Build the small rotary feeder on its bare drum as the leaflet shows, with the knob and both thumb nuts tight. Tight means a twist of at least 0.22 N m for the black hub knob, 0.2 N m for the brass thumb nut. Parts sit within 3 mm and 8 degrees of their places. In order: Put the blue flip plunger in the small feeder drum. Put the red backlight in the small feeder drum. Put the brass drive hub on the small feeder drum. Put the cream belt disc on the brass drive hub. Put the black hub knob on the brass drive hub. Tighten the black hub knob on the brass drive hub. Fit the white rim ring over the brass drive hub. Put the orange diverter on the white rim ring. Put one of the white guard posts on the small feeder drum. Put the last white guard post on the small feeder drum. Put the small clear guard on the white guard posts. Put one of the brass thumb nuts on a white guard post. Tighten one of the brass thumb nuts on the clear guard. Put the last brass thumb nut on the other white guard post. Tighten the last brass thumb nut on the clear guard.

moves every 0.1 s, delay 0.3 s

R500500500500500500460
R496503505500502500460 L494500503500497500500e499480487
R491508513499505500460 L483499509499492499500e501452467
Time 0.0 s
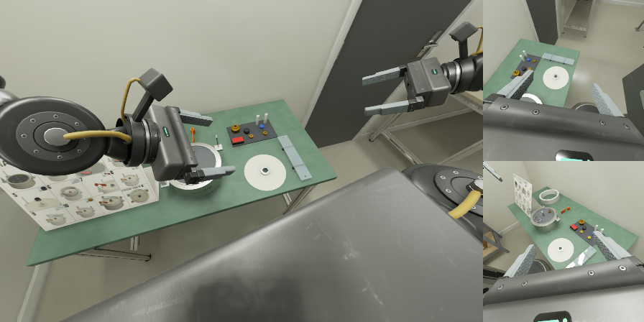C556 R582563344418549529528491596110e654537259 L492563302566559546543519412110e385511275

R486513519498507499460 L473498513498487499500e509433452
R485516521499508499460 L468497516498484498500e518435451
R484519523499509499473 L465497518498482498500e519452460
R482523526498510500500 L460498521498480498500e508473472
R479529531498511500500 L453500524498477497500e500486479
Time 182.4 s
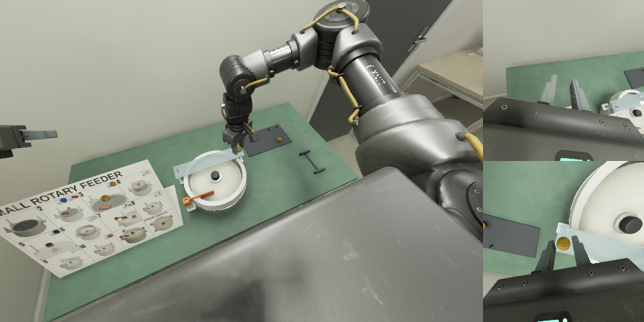C556 R499629349500600500448500415032e554535356 L373579323498568573600500503027e349529216

R501500499500445500500
R501500500500446500500e497492498
R500500500500445500500
R500499500500445500500
R500500500500445500500e496492498
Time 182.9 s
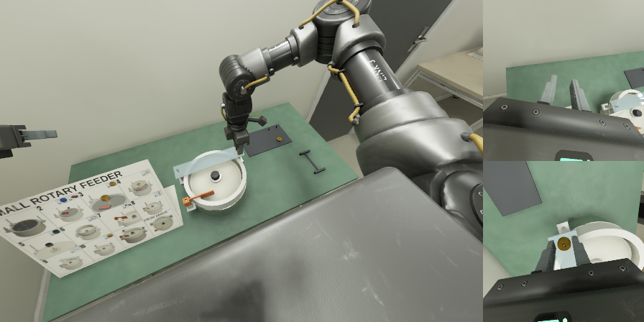C556 R499629349500600500543500410032e553531356 L373579323498568573600500503027e349529216

R500500500500445501500
R500500500500446501500
R501500500500446500500e495491497
R500499500500445500500
R499499500500445500500
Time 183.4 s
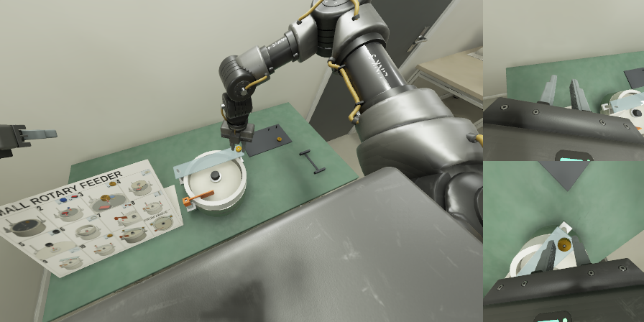C556 R499629349500600500599500488032e551527354 L373579323498568573600500503027e349529216

R500500499500446500500
R501500500500446500500e501500500
R501500500500445500500
R500500500500445500500
R500499500500445500500
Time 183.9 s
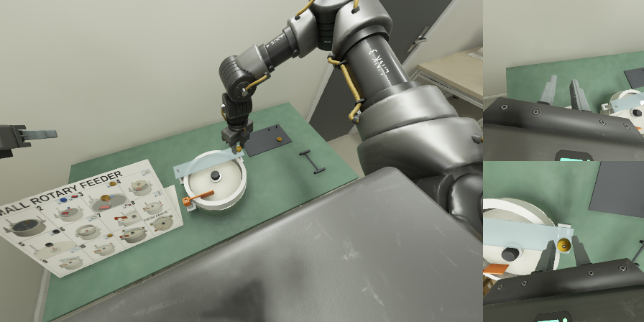C556 R499628349500600500564500577032e549523353 L373579323498568573600500503027e350529216

R500500500500445500500e504503502
R500500500500445501500
R500500500499446500500
R501500501500445500500e500501500
R500500500500445500500
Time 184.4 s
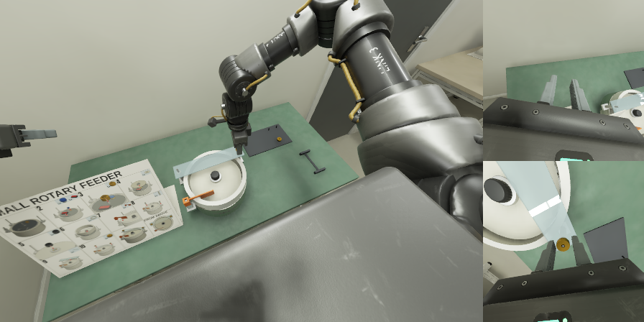C556 R499628349500600501470500595032e549523353 L373579323498568573600500503027e350529216

R500500499500445500500
R500499500500445500500
R500500500500449500500
R500500500500468500500
R500500500500488500500
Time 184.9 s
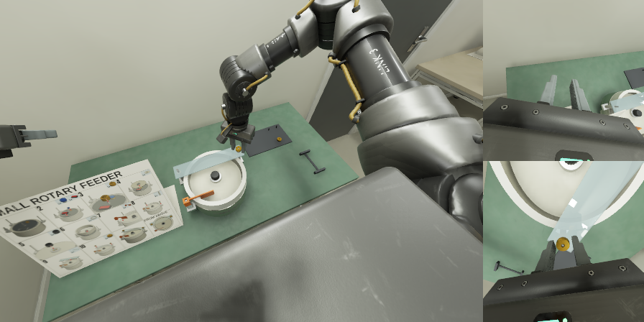C556 R499629349500600500404500527032e549523353 L373579323498568573600500503027e349529215

R500500500500498500500
R500500500500500500468
hold
hold
hold
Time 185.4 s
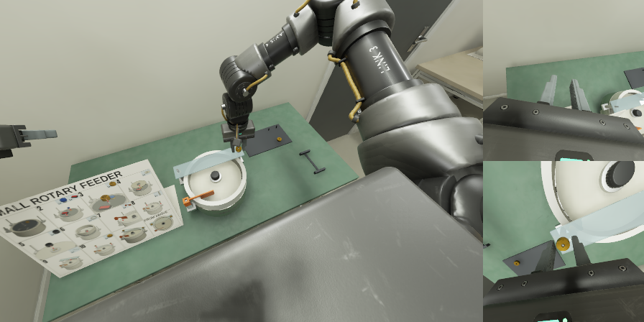C556 R499629349500600500402500478032e548521352 L373579323498568573600500503027e349529216

hold
hold
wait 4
R500500500500522500500
R500500500500544500500
R500500500500554500500
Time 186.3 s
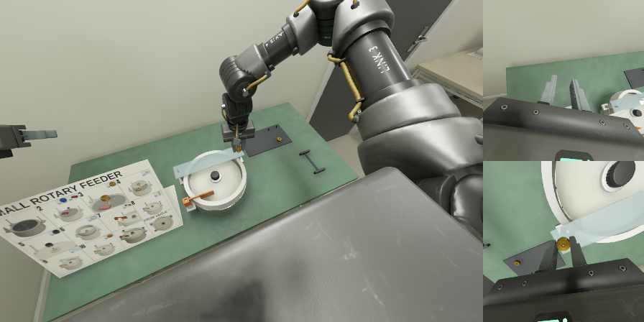C556 R499629349500600500402500478024e547521352 L373579323498568573600500503027e349529215

R499500500500555500500
R499500500500555500500e503506502
R499500500500555500500
R499500500500555500500
R499500500500555500500
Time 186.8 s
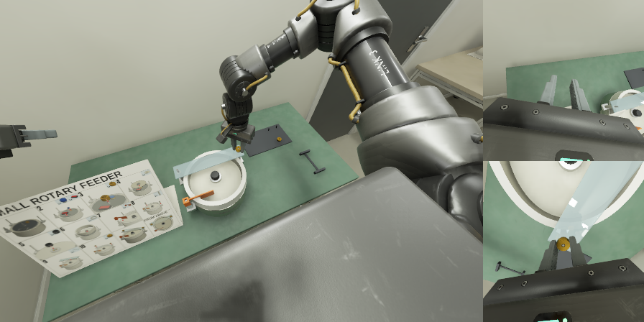C556 R499629349500600500411500546024e550525354 L373579323498568573600500503027e349529216

R499500500500554500500e503507502
R498500500500554500500
R498500501500554500500
R498500501500555500500e501505501
R498500501500555500500
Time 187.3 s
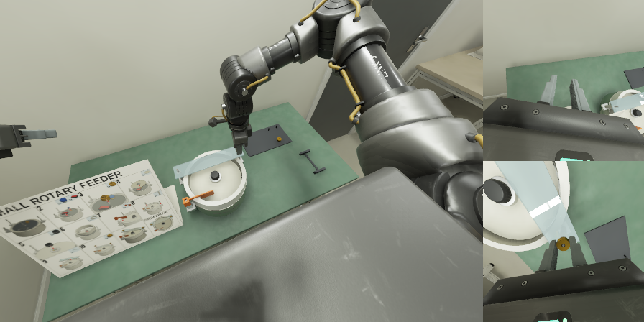C556 R499629349500600500491500600024e551529355 L373579323498568573600500503027e349529216

R499500501500555500500
R499500501500555500500
R499500502500555500500
R499500502500554500500e501506501
R499500502500555500500
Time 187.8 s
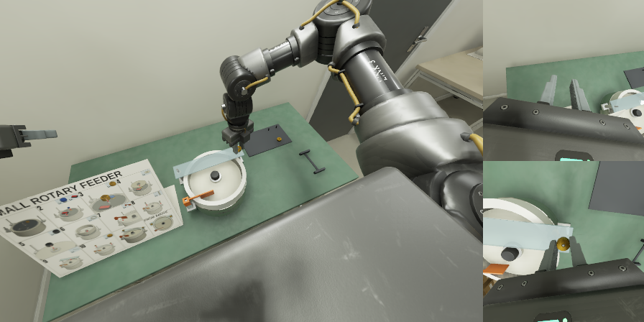C556 R499629349500600500579500562024e553532356 L373579323498568573600500503027e349529216

R499500502500555500500e498496499
R499500502500555500500
R500500502500555500500e498499499
R500500502500555499500
R500500502500554499500e498499500
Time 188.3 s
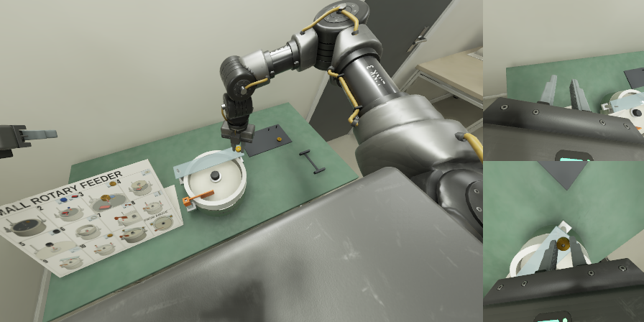C556 R499629349500600500595500467024e554535356 L373579323498568573600500503027e349529216

R500500501500555500500e498495499
R500500501500555500500
R500500501500554500500
R500500501500554500500e502503501
R500500501500555500500e497495499
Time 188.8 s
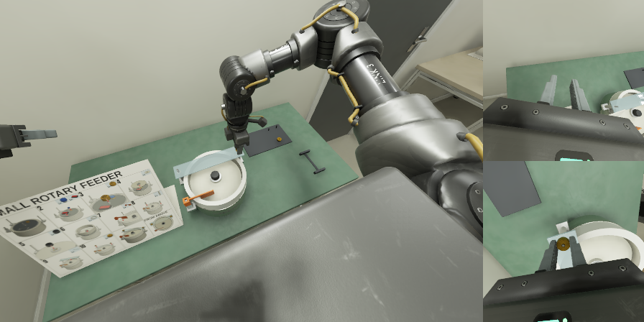C556 R499629349500600500523500403024e553534356 L373579323498568573600500503027e349529216

R500500500500555500500
R500500500500552500500e500501500
R500500500500532500500
R500500500500513500500
hold
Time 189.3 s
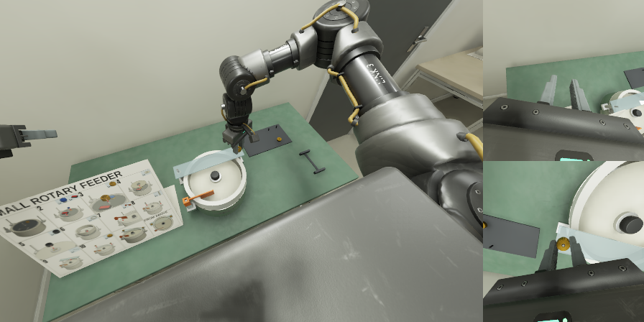C556 R499629349500600500431500427024e554535356 L373579323498568573600500503027e349529216

hold
R500500500500500500510
R500500500500500500509
hold
hold
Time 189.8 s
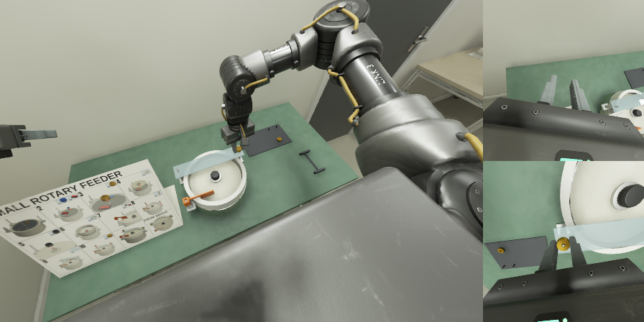C556 R499629349500600500413500450024e554535356 L373579323498568573600500503027e349529216

R500499500500496500500
R500499500500477500500
R500500500500457500500
R501500499500448500500
R501500500500446500500e497491498
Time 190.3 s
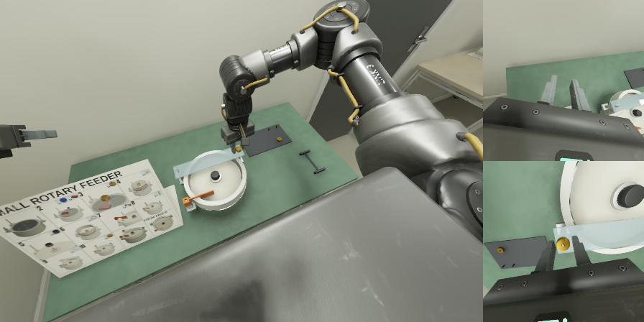C556 R499629349500600500414500449033e554535356 L373579323498568573600500503027e349529216

R500500500500446500500
R500499500500445500500
R500500500500445500500
R500500500500445500500e495491498
R500500500500445500500
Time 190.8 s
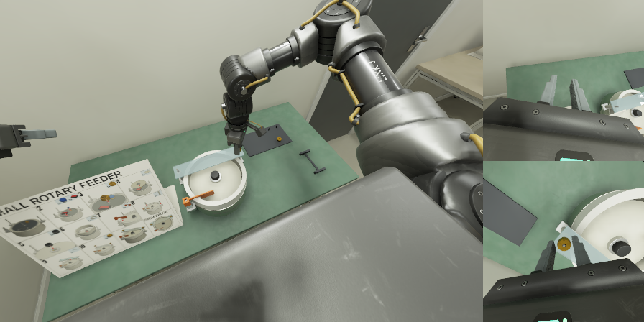C556 R499629349500600500486500401033e553532356 L373579323498568573600500503027e349529215

R500499500500445500500
R500500500500445500500e497493498
R500500500500445500500
R500500500500445500500e495490497
R501499500500445500500
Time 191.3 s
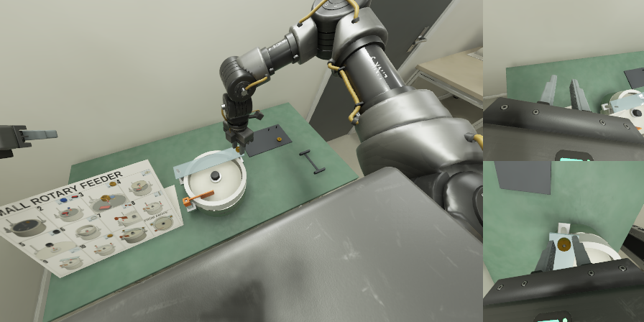C556 R499629349500600500576500434033e551529355 L373579323498568573600500503027e349529216

R500499500500445501500
R500500499500445501500
R500500500500445500500e500500500
R501500500500446500500
R500500500500446500500
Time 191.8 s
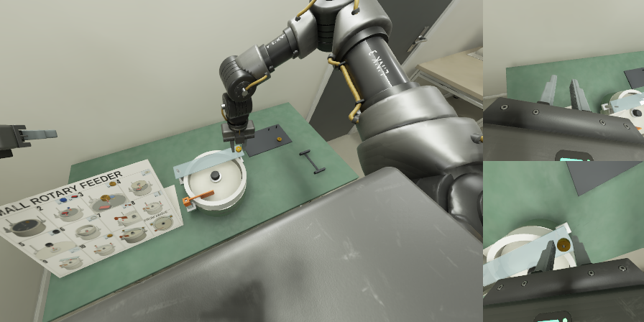C556 R499629349500600500596500528033e549524353 L373579323498568573600500503027e350529216

R500500500500445500500
R500500500500445500500e502502501
R500500500500445501500
R500500500500445501500
R501499500500446500500e499501500
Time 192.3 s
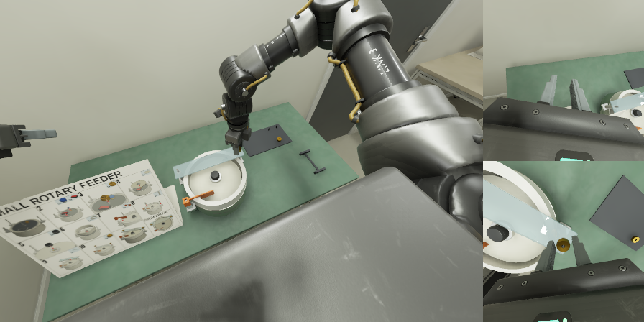C556 R499629349500600500528500596033e548523353 L373579323498568573600500503027e349529215

R500499499500445500500
R500500500500445500500
R500500500500445500500
R500500500500446500500
R500500500500446500500
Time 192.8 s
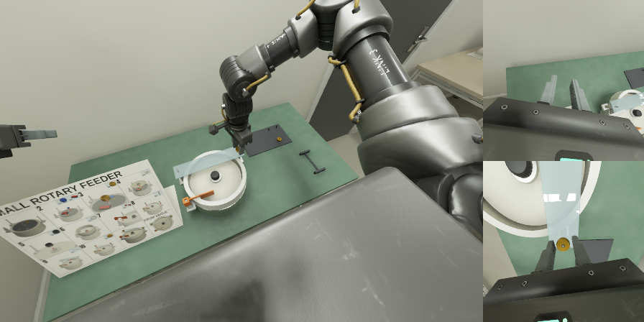C556 R499629349500600500434500575033e549524353 L373579323498568573600500503027e349529216

R500500500500449500500
R500500500500467500500
R500500500500488500500
hold
R501500500500500500467
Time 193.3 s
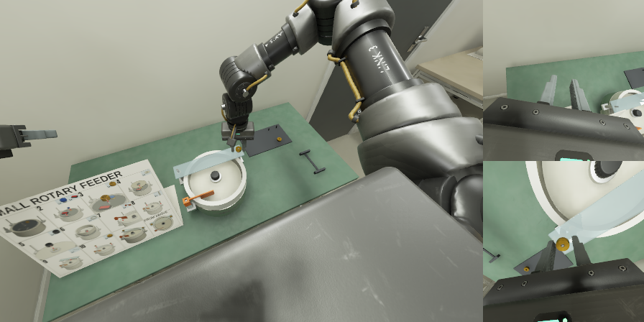C556 R499629349500600500401500487033e547521352 L373579323498568573600500503027e349529216

hold
hold
hold
hold
hold
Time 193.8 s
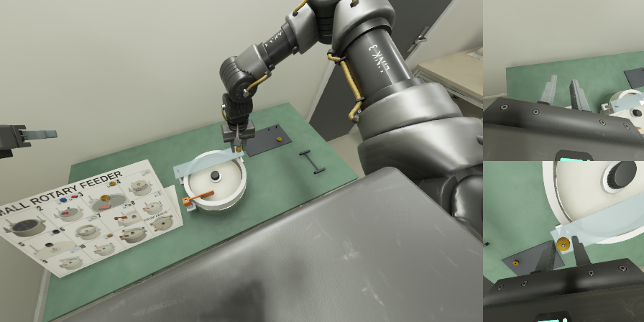C556 R499629349500600500403500476026e547520352 L373579323498568573600500503027e349529216

R500500500500522500500
R500500500500545500500e503504502
R500500500500555500500
R499500500500554500500
R499500500500555500500
R499500500500555500500
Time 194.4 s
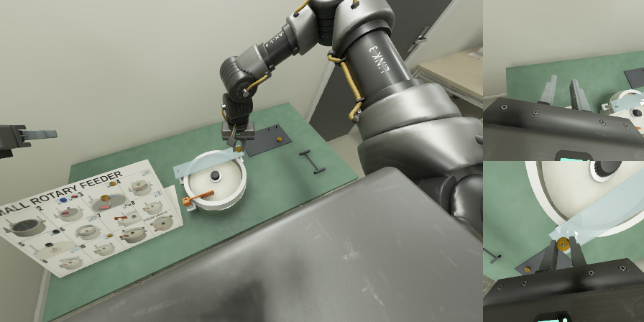C556 R499629349500600500400500508023e548521352 L373579323498568573600500503027e349529215

R499500500500555500500e503506502
R499500500500555500500
R499500500500554500500
R499500501500554500500
R499500501500555500500
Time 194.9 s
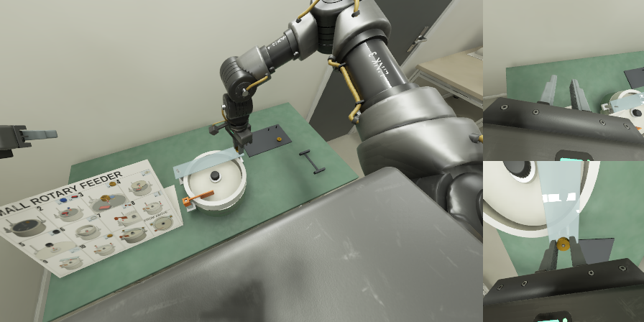C556 R499629349500600500453500588023e550526354 L373579323498568573600500503027e349529216

R499500501500554500500e502505501
R499500501500555500500
R499500501500555500500
R499500501500555500500
R499500501500555500500e501505501
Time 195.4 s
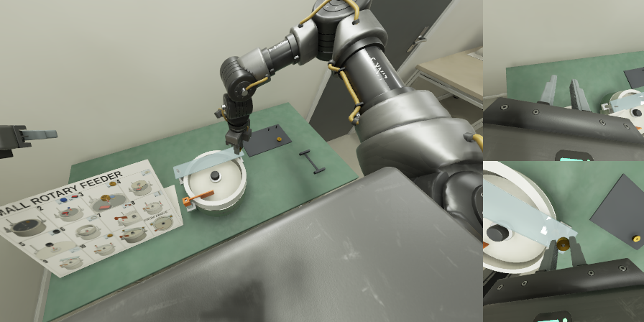C556 R499629349500600500548500588023e552530355 L373579323498568573600500503027e349529216

R499499502500555500500
R499499502500554500500
R499499502500554500500
R499499502500555500500
R500500502500555500500e497498499
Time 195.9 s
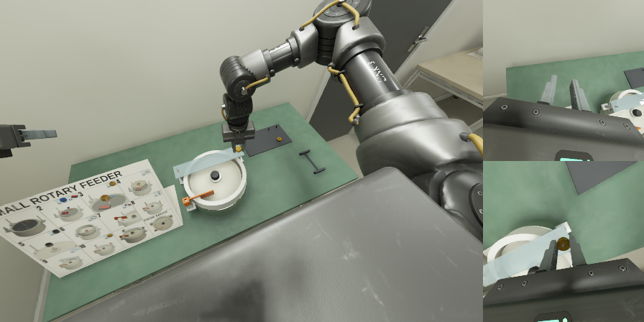C556 R499629349500600500600500507023e553533356 L373579323498568573600500503027e349529216

R500500501500555500500e498493499
R500500501500555500500
R500499501500555500500
R500500501500555500500e497498499
R500500501500555500500e498493499
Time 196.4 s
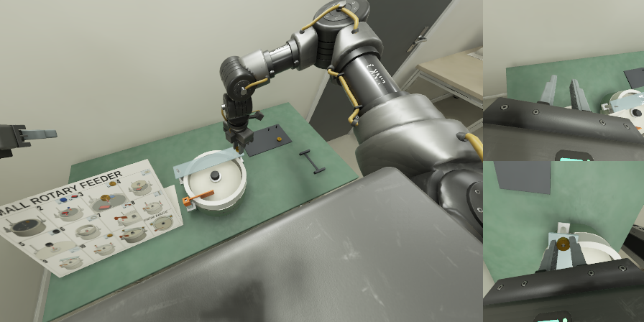C556 R499629349500600500561500420023e554535356 L373579323498568573600500503027e349529216

R500500501500554500500
R500499501499555500500e500503500
R500499501499556500500
R500499500500551500500
R500499500500533500500
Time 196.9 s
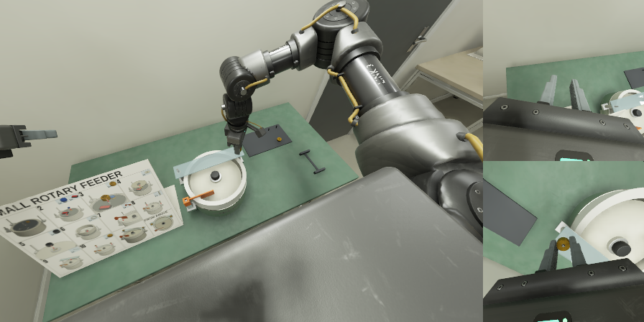C556 R499629349500600500466500406023e554535356 L373579323498568573600500503027e349529216

R500499500500512500500
hold
hold
hold
hold
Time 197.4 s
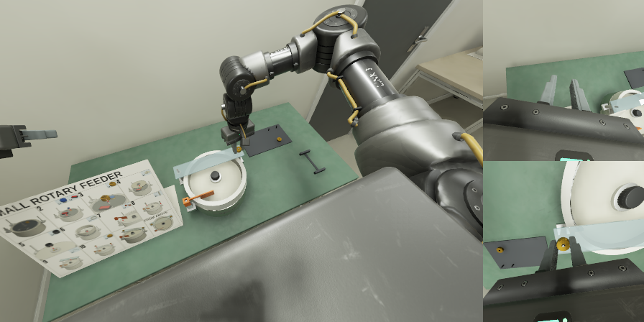C556 R499629349500600500414500449023e554538356 L373579323498568573600500503027e349529215

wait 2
R500499500500500500510
R500499500500500500509
hold
R500499500
R500500500500488500500
R500500500500467500500e498494499
R501500500500452500500
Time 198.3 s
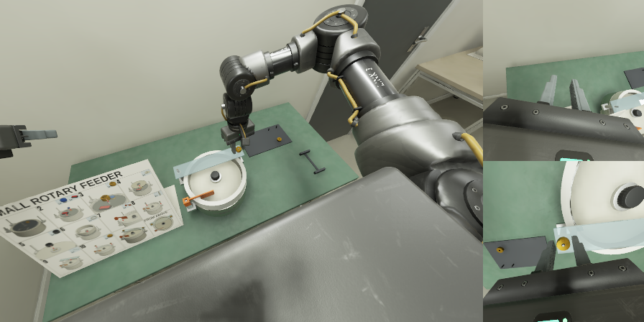C556 R499629349500600500414500449032e554538357 L373579323498568573600500503027e349529216

R501499500500446500500
R500499500500446500500e498493499
R500500500500445500500
R500500500500445500500e496490498
R500500500500445500500
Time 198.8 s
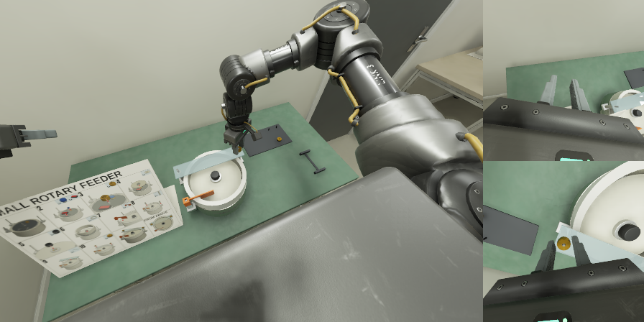C556 R499629349500600500458500409032e554535356 L373579323498568573600500503027e349529216

R500500500500445500500
R500500499500445500500
R501500500500446500500e497491498
R501500500500445500500
R500499500500445500500
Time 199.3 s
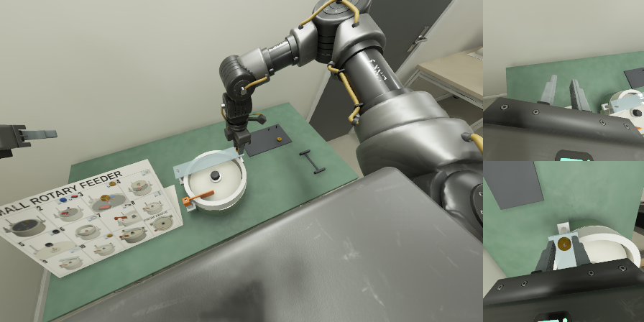C556 R499629349500600500544500410032e552531355 L373579323498568573600500503027e349529216

R499499500500446501500
R500500500500446501500e498492498
R501500500500445500500
R501500500500445500500
R500500500500445500500e496491497
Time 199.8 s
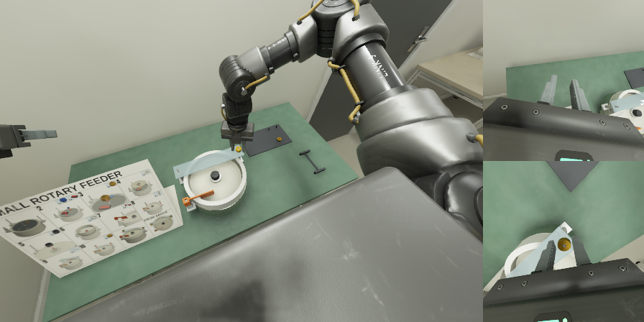C556 R499629349500600500600500498032e551527355 L373579323498568573600500503027e350529216

R500500500500446500500
R500499499500446500500e500500500
R500499499500445500500
R500500500500446500500
R500500501500446500500e502502501
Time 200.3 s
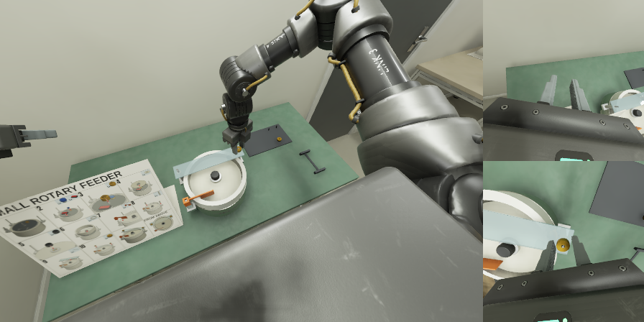C556 R499629349500600500556500583032e549523353 L373579323498568573600500503027e349529215

R500500500500446500500
R500500500500445500500
R500500500500446500500
R500500500499446500500e502502501
R500500499499446500500
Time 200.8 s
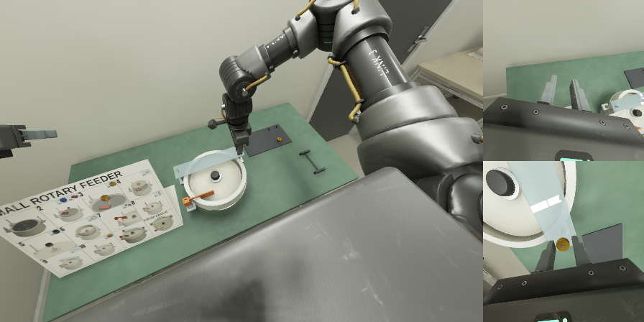C556 R499629349500600500461500592032e549524353 L373579323498568573600500503027e349529216

R501500500500446500500
R501500500500446500500
R500499500500457500500
R500500500500478500500
hold
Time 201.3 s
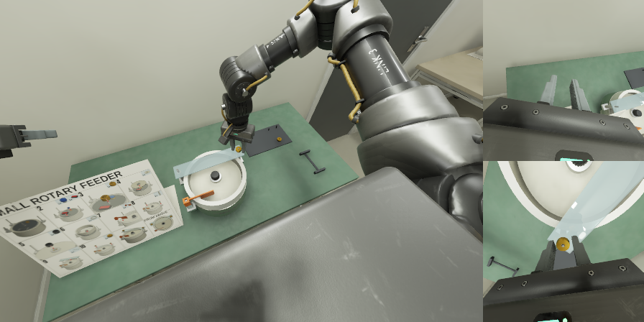C556 R499629349500600500404500528032e548523353 L373579323498568573600500503027e349529216

R500500500
R500500500500500500468
hold
hold
hold
